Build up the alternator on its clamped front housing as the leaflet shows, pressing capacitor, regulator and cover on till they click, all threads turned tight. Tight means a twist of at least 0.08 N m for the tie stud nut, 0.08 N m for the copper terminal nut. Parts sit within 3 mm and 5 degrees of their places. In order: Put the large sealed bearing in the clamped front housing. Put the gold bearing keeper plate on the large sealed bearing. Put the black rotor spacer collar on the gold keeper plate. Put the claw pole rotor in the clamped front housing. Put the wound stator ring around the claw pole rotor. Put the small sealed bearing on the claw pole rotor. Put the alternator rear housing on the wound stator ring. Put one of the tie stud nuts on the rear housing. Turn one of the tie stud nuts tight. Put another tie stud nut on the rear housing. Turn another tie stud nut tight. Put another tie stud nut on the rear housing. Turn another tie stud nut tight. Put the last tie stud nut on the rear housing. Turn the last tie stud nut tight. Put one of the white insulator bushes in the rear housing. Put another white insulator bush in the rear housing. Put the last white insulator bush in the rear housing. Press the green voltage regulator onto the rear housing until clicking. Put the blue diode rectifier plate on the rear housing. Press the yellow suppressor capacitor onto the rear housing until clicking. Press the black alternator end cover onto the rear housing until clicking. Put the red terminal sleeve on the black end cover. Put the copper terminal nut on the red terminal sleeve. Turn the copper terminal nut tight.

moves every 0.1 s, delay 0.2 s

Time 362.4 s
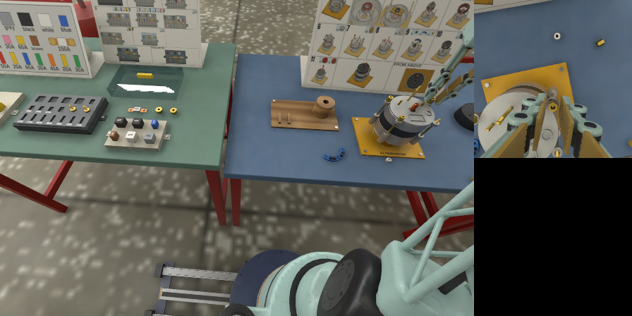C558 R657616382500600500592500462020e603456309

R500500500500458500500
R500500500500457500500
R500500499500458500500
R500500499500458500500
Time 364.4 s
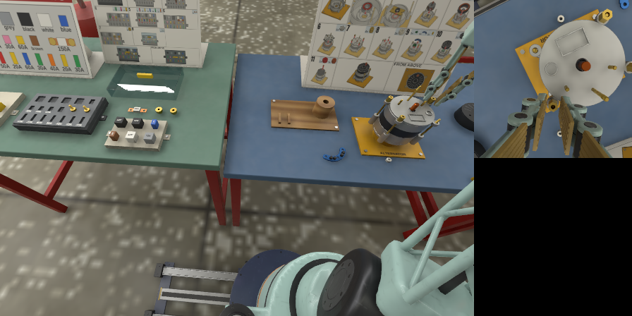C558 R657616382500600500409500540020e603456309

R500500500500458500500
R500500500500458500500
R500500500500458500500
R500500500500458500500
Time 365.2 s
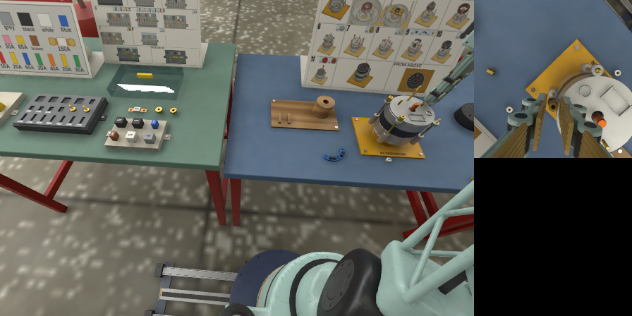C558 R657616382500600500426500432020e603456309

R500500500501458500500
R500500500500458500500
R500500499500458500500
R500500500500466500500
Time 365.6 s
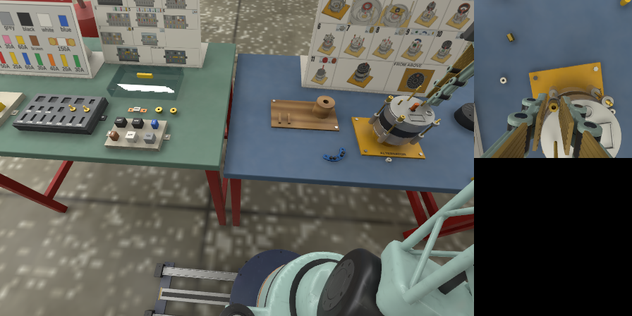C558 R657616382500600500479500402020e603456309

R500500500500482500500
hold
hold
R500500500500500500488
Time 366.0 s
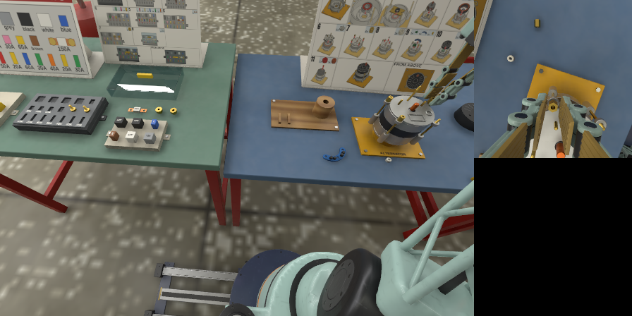C558 R657616382500600500511500401020e603456309

hold
hold
hold
R500500500
hold
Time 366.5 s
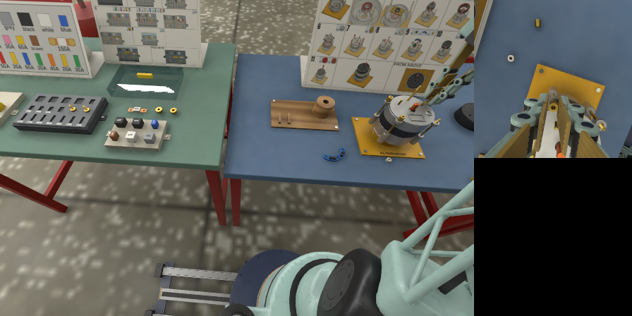C558 R657616382500600499511499401012e603456309

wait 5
R500501500
hold
hold
R500501500500518500500
R500501500500535500500
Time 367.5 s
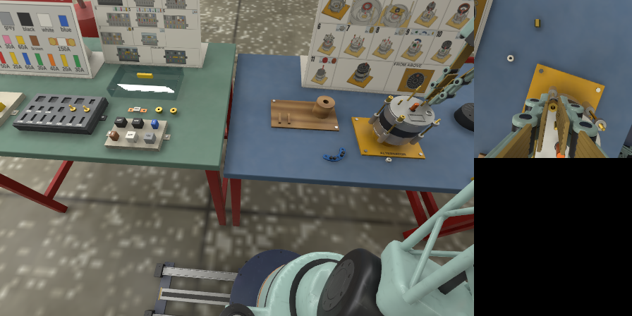C558 R657616382500600500511500401012e603456309

R500501500500542500500
R500501500500542500500
R500501500500542500500
R500501500500542500500
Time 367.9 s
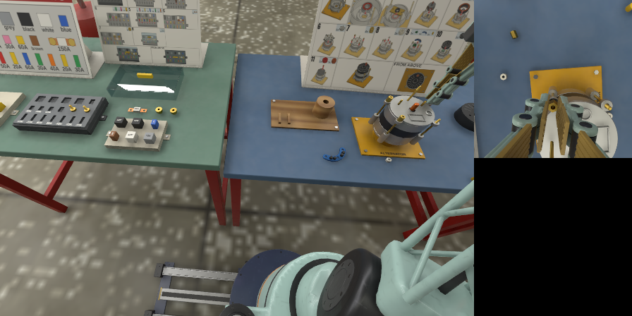C558 R657616382500600500457500410012e603456309

R500501500500542500500
R500501500500543500500
R500501501500543500500
R500501501500542500500
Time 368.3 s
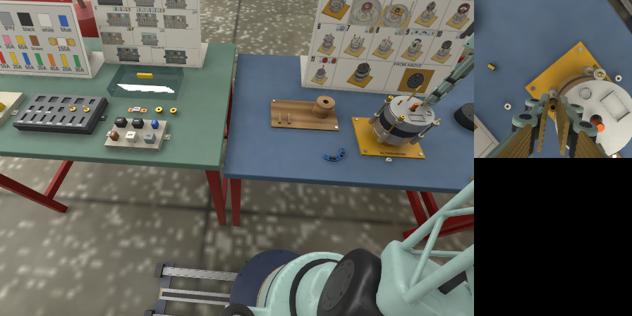C558 R657616381500600500413500451012e603456309

R500501501500542500500
R500501500501542500500
R500501500500542500500
R500501501500542500500
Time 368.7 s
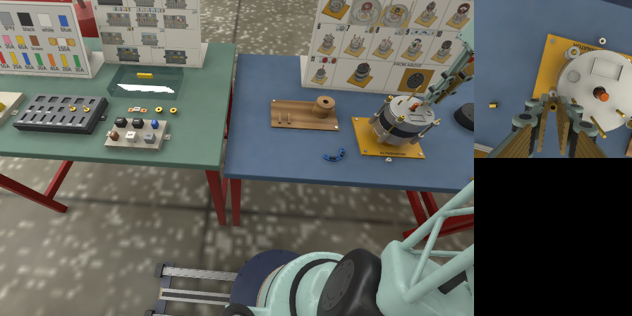C558 R657616381500600500401500511012e603456309

R500500501500542500500
R500500500501542500500
R500500500500542500500
R500500501500542500500
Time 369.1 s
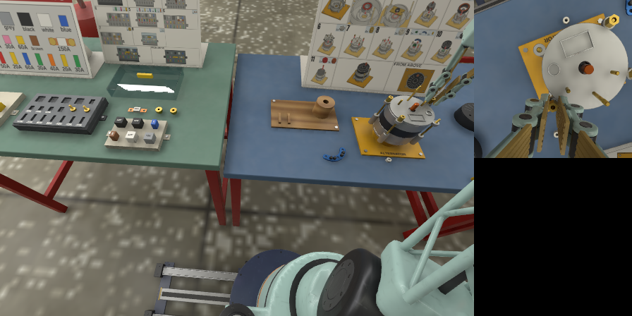C558 R657616381500600500425500567012e603456309

R500500501500542500500
R500500500501542500500
R501500500500542500500
R500500500500542500500
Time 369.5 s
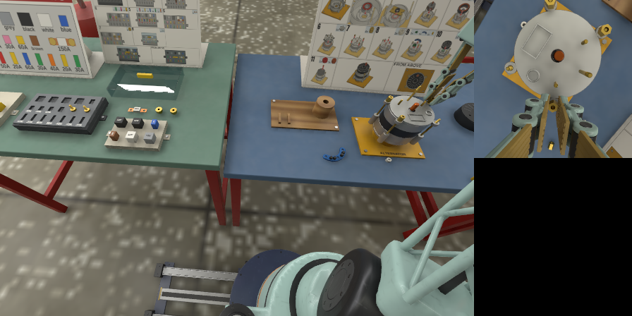C558 R657616381500600500478500598012e603456309

R500500500500542500500
R500500500500542500500
R500500500500542500500
R500500500500542500500
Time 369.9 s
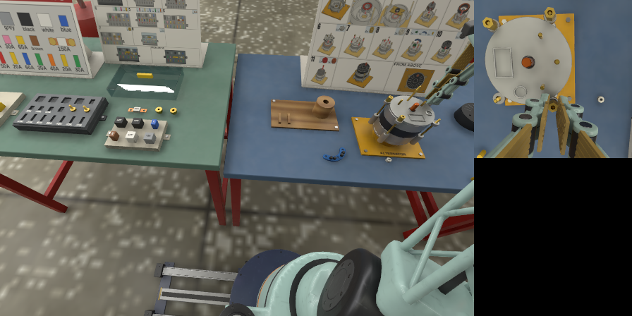C558 R657616382500600500539500592012e603456309

R500500500500542500500
R500500500500542500500
R500500500500542500500
R500500500500542500500
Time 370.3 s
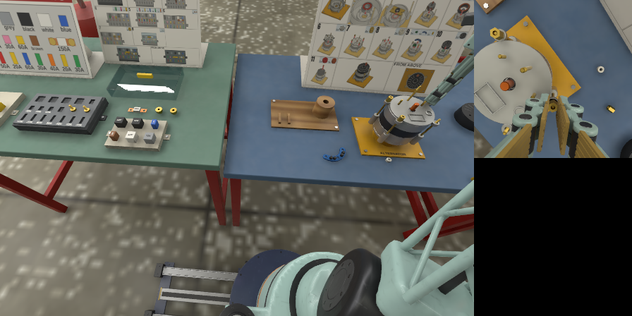C558 R657616382500600499585501553012e603456309

R500500500500542500500
R500500500500542500500
R500500500500542500500
R500500500500537500510
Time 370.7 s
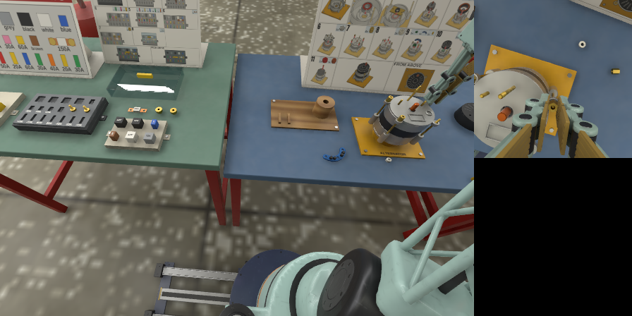C558 R657616382500600500600500494012e603456309

R500500500500522500508
hold
hold
R500500500500494500500
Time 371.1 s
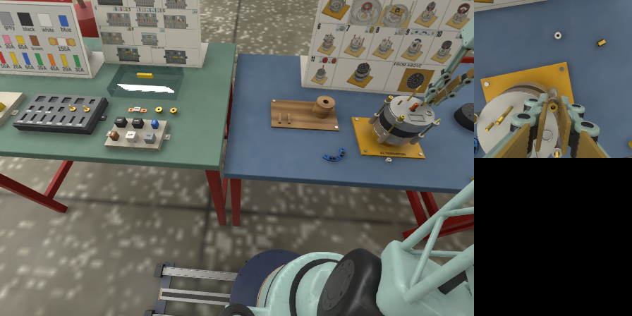C558 R657616382500600500591500459022e603456309

R500500500500479500500
R500500500500465500500
R500500500500458500500
R500500500500457500500
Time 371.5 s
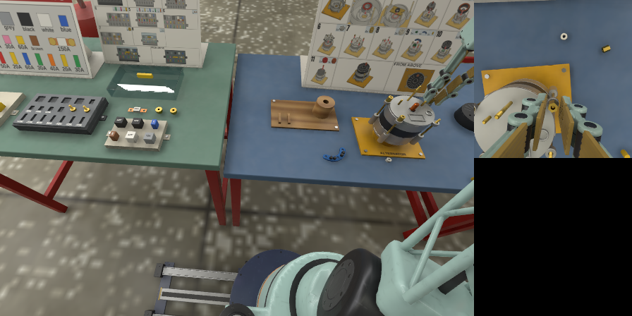C558 R657616382500600500599500486020e603456309

R500500500500458500500
R500500500500458500500
R500500500500458500500
R500500500500458500500
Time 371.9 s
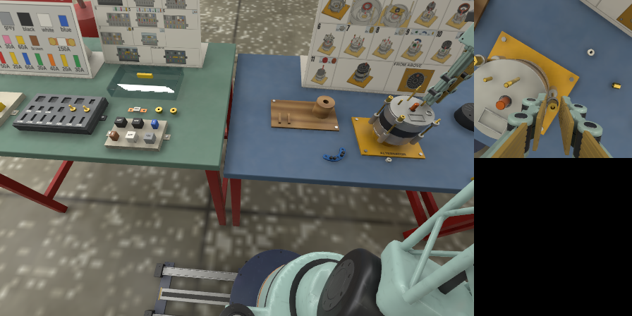C558 R657616382500600500589500546020e603456309

R500500500500458500500
R500500500500458500500
R500500500500458500500
R500500500500458501500
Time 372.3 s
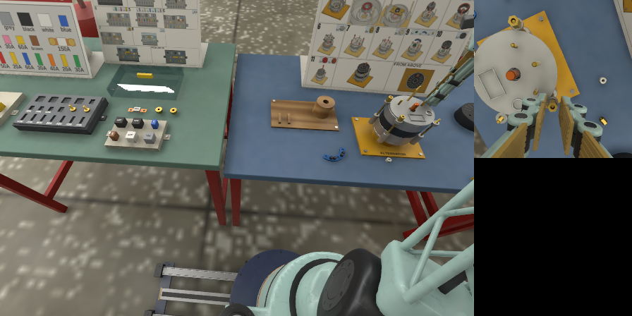C558 R657616382500600500545500589020e603456309

R500500500500458501500
R500500500500458500500
R500500500500458500500
R500500500500458500500
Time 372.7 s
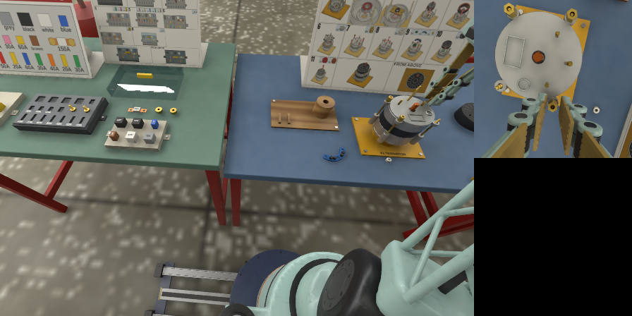C558 R657616382500600500485500599020e603456309

R500500500500458500500
R500500500500458500500
R500500500500458500500
R500500500500458500500
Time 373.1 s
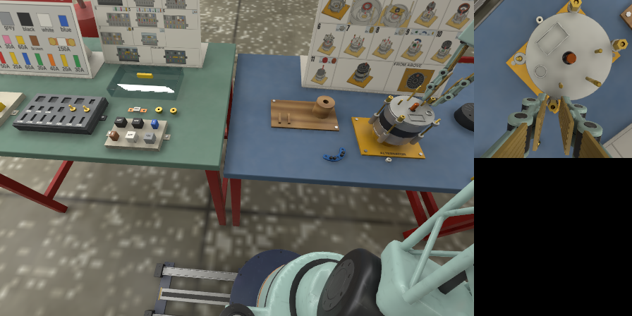C558 R657616382500600500425500566020e603456309

R500500500500458500500
R500500500500458500500
R500500500500458500500
R500499499500457500500
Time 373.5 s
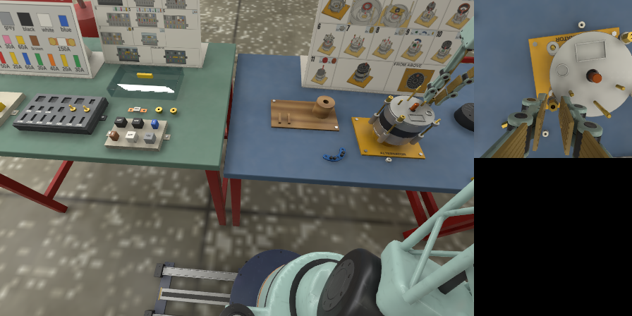C558 R657616382500600499402500518020e603456309

R500500500500458500500
R500500500500458500500
R500500500500458500500
R500500500500458500500
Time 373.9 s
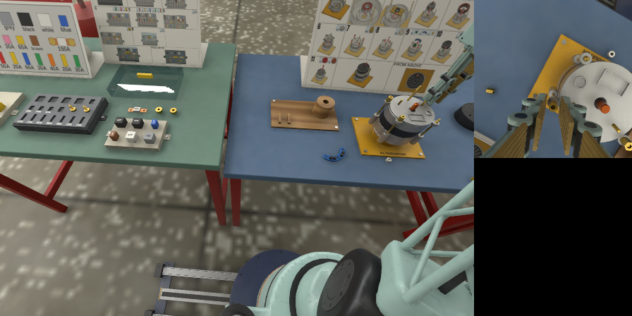C558 R657616382500600500409500458020e603456309

R500500500500458501500
R500500500500458501500
R500500500500458500500
R500500500501458500500
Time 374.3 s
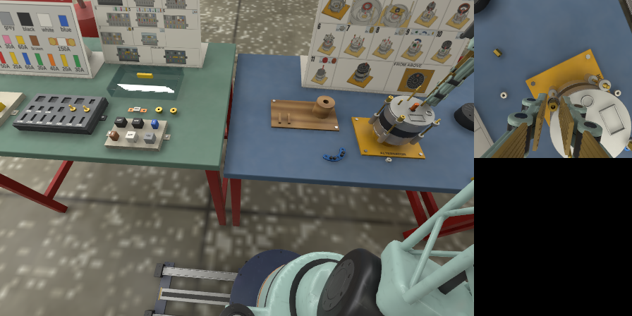C558 R657616382499600500451499413020e603456309

R500500500500458500500
R500500500500466500500
R500500500500482500500
hold
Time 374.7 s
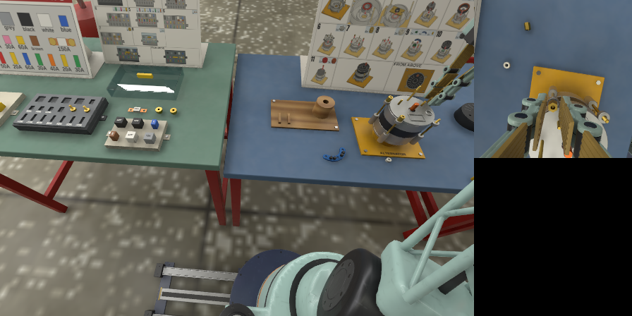C558 R657616382500600500507500400020e603456309

R500501500500500500500
R500501500500500500488
R500500500
hold
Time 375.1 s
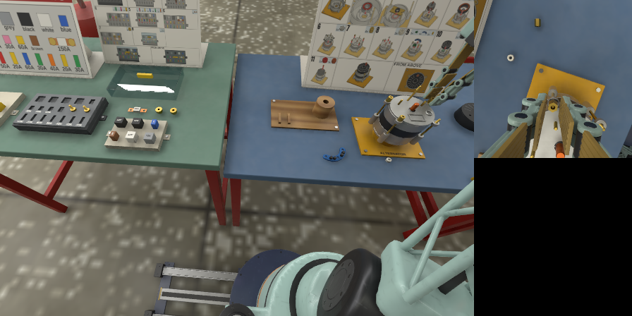C558 R657617381500600500512500401020e603456309

hold
hold
hold
hold
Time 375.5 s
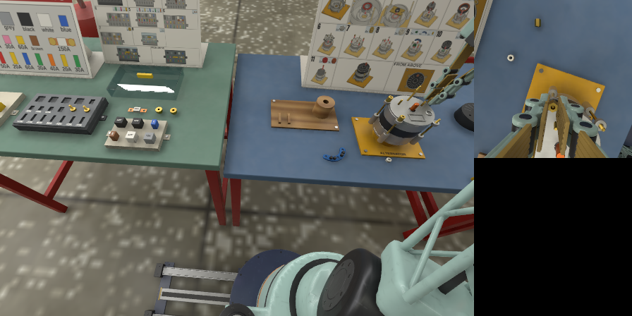C558 R657616382500600500512500401012e603456309

hold
R500500500500518500500
R500500500500535500500
R500500500500542500500
R500500500500542500500
R500500500500542500500
